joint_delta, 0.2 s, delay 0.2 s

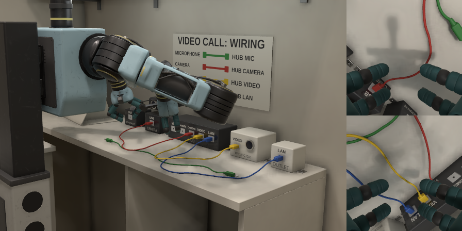R joints 57 43 -73 131 47 -87 29, 410 -70 943, 38 17 -91, 54 76 37, 35, tips 19 -26 110, 19 26 110, -19 26 110, -19 -26 110. L joints 41 57 -51 131 53 -93 22, 420 196 932, 29 -1 -96, -75 62 -23, 35, tips 19 26 110, 19 -25 110, -19 -26 110, -19 26 110. Torso joints 722. Base. Camera -564 -1172 1297, 65 73 -20, 75 -66 0

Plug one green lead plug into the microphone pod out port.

R480490534520566393679500t500500500i500501500m500500500r500499500 L475464502512508427726499t500501500i500500500m500500500r500501500 B500500500
